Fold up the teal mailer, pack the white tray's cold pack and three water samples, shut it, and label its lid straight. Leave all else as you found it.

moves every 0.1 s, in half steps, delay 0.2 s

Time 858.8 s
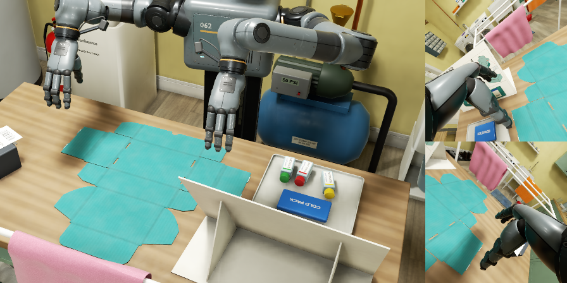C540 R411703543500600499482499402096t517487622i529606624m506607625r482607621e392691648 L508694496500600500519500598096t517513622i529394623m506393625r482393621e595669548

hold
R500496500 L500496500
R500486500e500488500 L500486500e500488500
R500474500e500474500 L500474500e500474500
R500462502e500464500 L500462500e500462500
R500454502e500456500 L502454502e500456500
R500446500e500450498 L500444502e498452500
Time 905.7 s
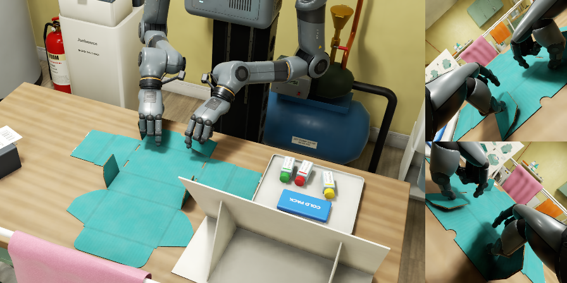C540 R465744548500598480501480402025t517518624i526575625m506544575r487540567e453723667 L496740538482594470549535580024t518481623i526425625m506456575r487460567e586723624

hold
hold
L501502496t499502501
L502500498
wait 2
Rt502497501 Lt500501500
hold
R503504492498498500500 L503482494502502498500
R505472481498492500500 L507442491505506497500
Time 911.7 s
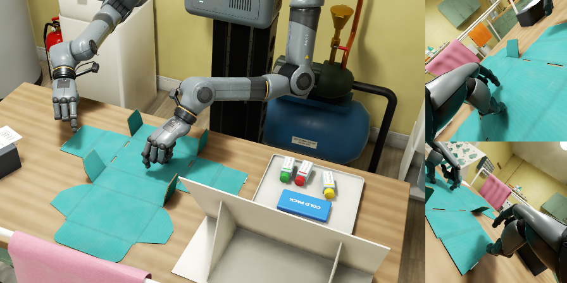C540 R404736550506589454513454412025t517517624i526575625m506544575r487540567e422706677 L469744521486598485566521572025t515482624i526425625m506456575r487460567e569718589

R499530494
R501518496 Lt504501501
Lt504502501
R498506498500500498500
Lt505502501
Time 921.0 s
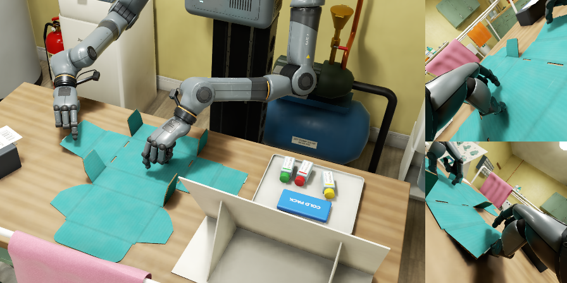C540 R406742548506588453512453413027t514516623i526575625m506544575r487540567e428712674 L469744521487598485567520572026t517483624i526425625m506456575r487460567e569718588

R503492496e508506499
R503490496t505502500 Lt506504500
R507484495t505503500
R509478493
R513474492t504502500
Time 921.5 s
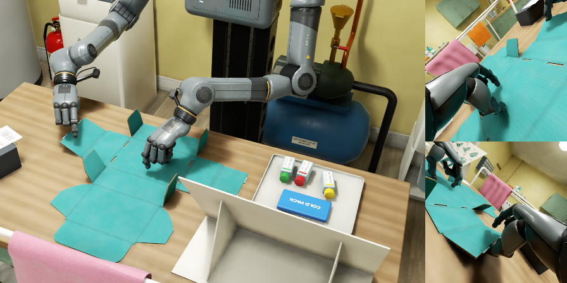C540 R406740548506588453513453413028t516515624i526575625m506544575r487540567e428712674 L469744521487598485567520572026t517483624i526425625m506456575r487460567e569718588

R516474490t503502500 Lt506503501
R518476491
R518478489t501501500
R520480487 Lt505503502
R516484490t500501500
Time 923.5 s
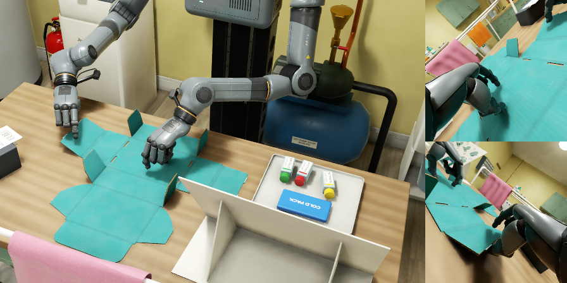C540 R406741548506588453512453413026t515517624i526575625m506544575r487540567e428712674 L469744521487598485567520572026t517483623i526425625m506456575r487460567e569718588

R525472486502502500500e514510488
R527466482504502501500t502501500e513512484 Lt505502501
R529464480506500501500e507508479
R531466481508500501500
R534468479510500502500t501502500
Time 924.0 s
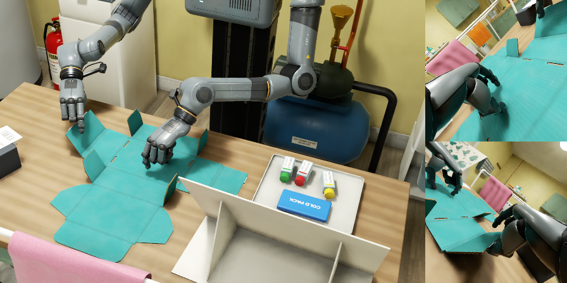C540 R413733545506589454512454412026t516517624i526575625m506544575r487540567e430714672 L469744521487598485567520572026t517483623i526425625m506456575r487460567e569718588

R538470478510500500500
R540472476512500500500
R543478474516500503500t501502499
R545484473516500503500
R547488473518500501500 Lt506502502
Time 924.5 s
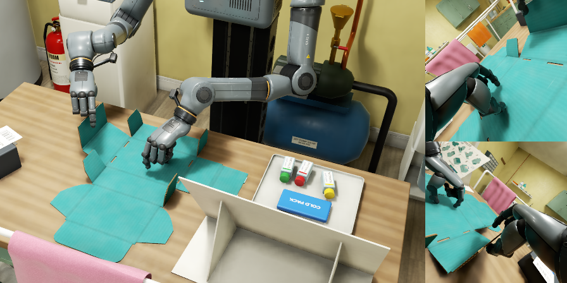C540 R423724541505593463513462408026t517517624i526575625m506544575r487540567e430715664 L470744521487598485567520572026t517482623i526425625m506456575r487460567e569718588

R543492472518500501500
R525498482t502502500
R507504491
R499506496500500500500t502502501
Lt505503500
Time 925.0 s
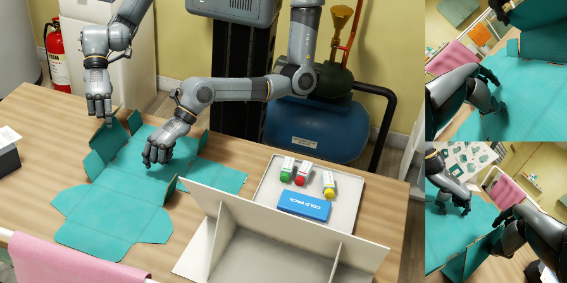C540 R434720536503597476513476404025t517517623i526575625m506544575r487540567e429714652 L470744521486598485567520572025t517482624i526425625m506456575r487460567e569717588

R499500496
R506470491502504498500
R516442486502508498500 Lt505503500
R542458476502510500500t501500500
R568498466502510500500 L500518500
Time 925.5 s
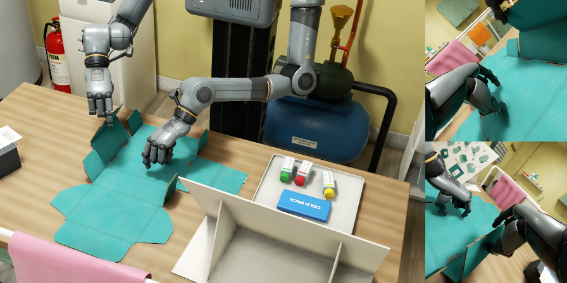C540 R435717535503597477512476404024t517518624i526575625m506544575r487540567e429714650 L470744521487598485567520572025t517482624i526425625m506456575r487460567e569717588

R573530463502512500500 L511484498497502506500
R564550468502510500500 L524448492493504509500
R546570481502510500500t499500500 L552438480490506511500t499500501
R528584492500510500500 L579460474490506511500t496498500
R517588497500508500500t499499500 L594480466490506511500t495498500
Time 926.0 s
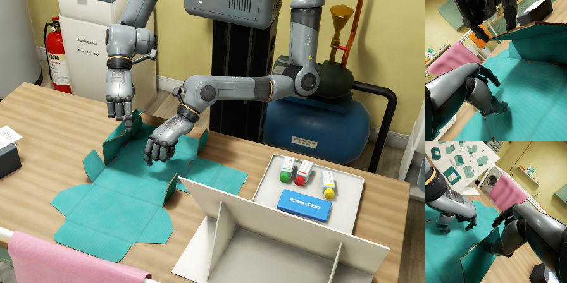C540 R450717528501598478503478402025t518518624i526575625m506544575r487540567e435715641 L472739519484597483567523570028t522484624i526425625m506456575r487460567e572718588

R511584496 L597494463493508509500
R505566497500502500500t499498500 L595500462493508509500
R500562500502502500500 L595502461493506509500
R497568495502502500500t499496501 L594508458494506509500
R495578493t501494502 L592516456495508507500
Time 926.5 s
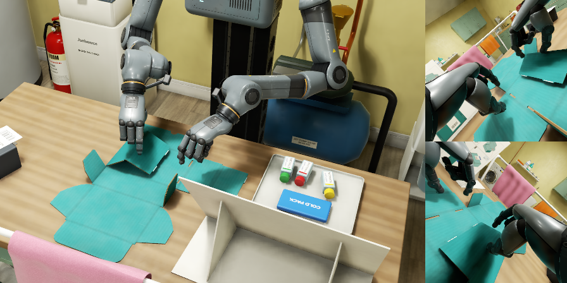C540 R456733526499598478497478402022t517521623i526575625m506544575r487540567e442719644 L496732511473593476569536563026t517483624i526425625m506456575r487460567e595714590

R493590493t502492503 L590526454495508507500
R494508489502500498500t503491503 L464506498505498497500
Rt504489504
Rt504487503 L455494503503496496500
R493514503
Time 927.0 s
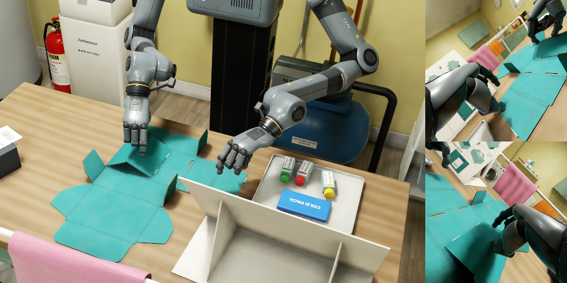C540 R458735527497598481496481402019t515524622i526575625m506544575r487540567e443719643 L513734506467591474570542558026t516483624i526425625m506456575r487460567e609707592

Rt498495500
R498514502 L500502498
R492514499t500493500
R492512501
R496510501t499495500
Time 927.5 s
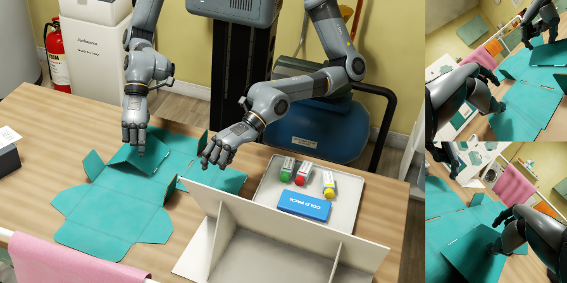C540 R457733525498598479496479402025t517517624i526575625m506544575r487540567e443719643 L508733506469591474569540560026t517483624i526425625m506456575r487460567e605709592

R498510502
R498508502t498495500
R498508500
R498506500t499496500
hold
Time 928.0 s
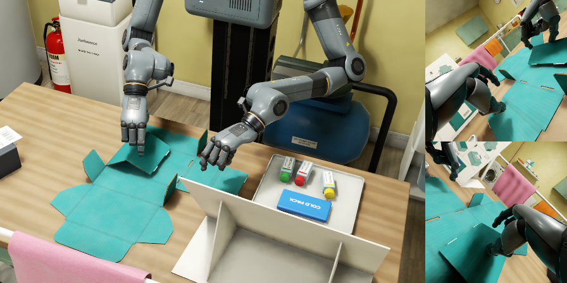C540 R457733525499598479496479402026t517517624i526575625m506544575r487540567e443719643 L508733506469592474569540560026t517483624i526425625m506456575r487460567e605709592

R498504502
Rt500497500 L500502498
R495486503 L526506490498502502500
R493458507 L560512477495504505500
R493434507t500498500 L577520472495506507500
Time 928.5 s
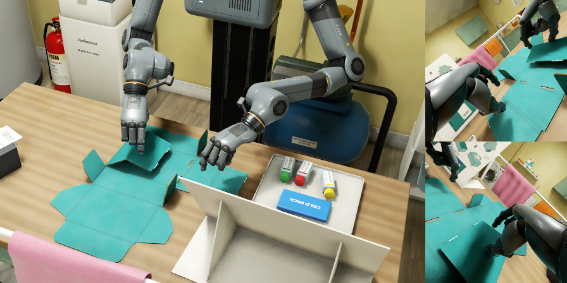C540 R457732525499598479496479402027t516516624i526575625m506544575r487540567e443719642 L507733506469592474569540560026t517483624i526425625m506456575r487460567e605709592

R493426507t500503500 L580522470495506507500
R493428505 L558524479495504505500
R491428503 L528524488
R489430502t501502500 L507528497
R491430503 L498528500
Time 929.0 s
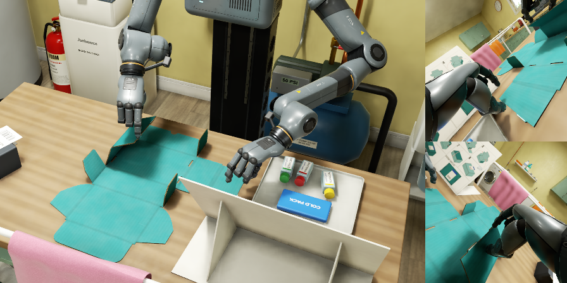C540 R455717527499598479496479402027t516516624i526575625m506544575r487540567e440717638 L524738500463588472570547554026t517483624i526425625m506456575r487460567e619698591

R496450501 L498520502
R500478502
hold
R498502498
Lt501503500
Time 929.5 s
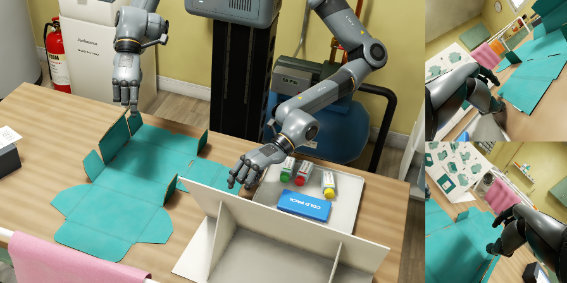C540 R454702527499598479496479402026t517517624i526575625m506544575r487540567e438714631 L525743499463588471570547554024t516480624i526425625m506456575r487460567e619698591

R500502498
R518510491500510500500 Lt501504500
R542522480500526500500
R550542478500530500500 Lt501504500
R543566483500524500500 Lt501504500
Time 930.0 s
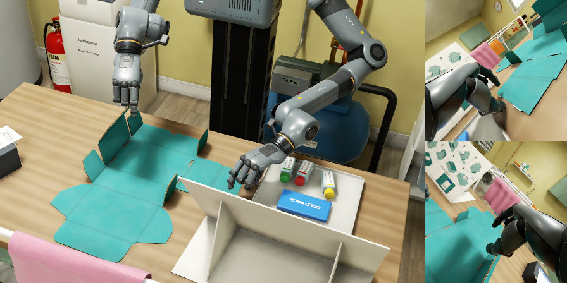C540 R455703527498598479493479402026t517517624i526575625m506544575r487540567e439714631 L525743499463588471570547554024t516481623i526425625m506456575r487460567e619698591

R526586490500514500500
R511594496 Lt500505501
R502598500 Lt500506501
R500598500e498510538
R500580500
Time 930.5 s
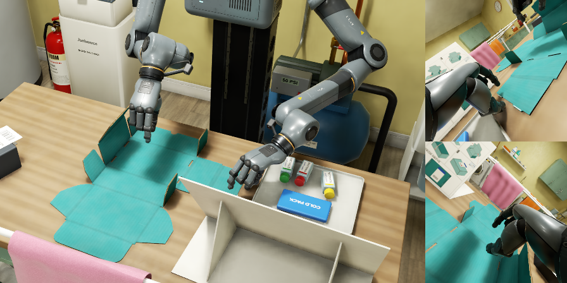C540 R464721523495598480476479405025t517517624i526575625m506544575r487540567e447718633 L525743499463588471570547554024t517481623i526425625m506456575r487460567e618698591

R500554500
R500540500 Lt501506501
R500536500
R500536500
R500534500 L500508502
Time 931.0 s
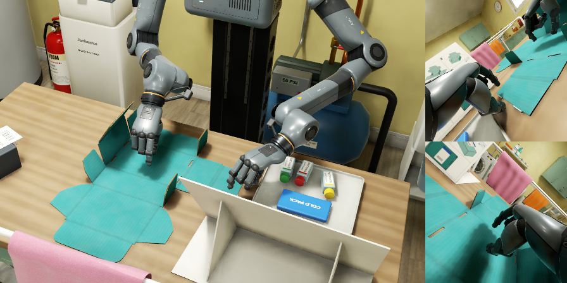C540 R464740523495598480476479405025t517517624i526575625m506544575r487540567e448719640 L525743499463588471570547554025t517482623i526425625m506456575r487460567e618698591

R500530500
Lt501506500
hold
hold
Rt502498501 L494508499t500505500
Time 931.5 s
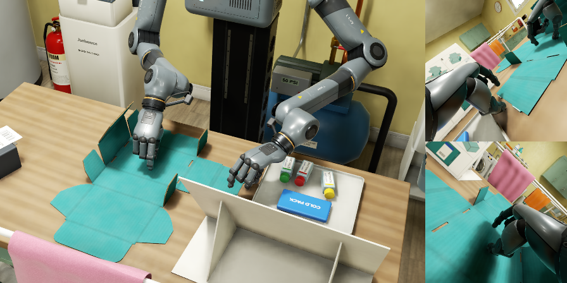C540 R464744523495598479477479405023t516519623i526575625m506544575r487540567e448720641 L525742500463588471570547554026t517483624i526425625m506456575r487460567e618698591

R496528497t502497501 L488506502
L483506503
L483506503
Rt503496501 L481506503
L484506501t501502501
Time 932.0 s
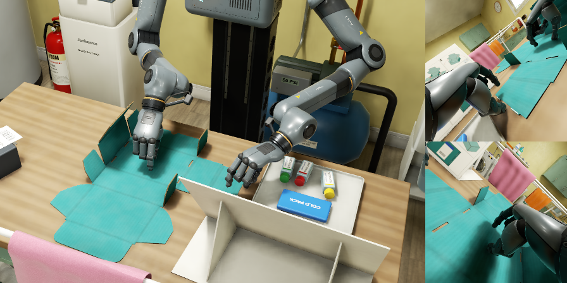C540 R464744523496598480477480405024t516519623i526575625m506544575r487540567e448720640 L524742501463588471570547554028t516485623i526425625m506456575r487460567e617700592

L490502498t501501501
L492498499t502499501
Rt504495501 L494496497t503498500
R496528497498502502500 L496492497t503496500
L496490497t504495500
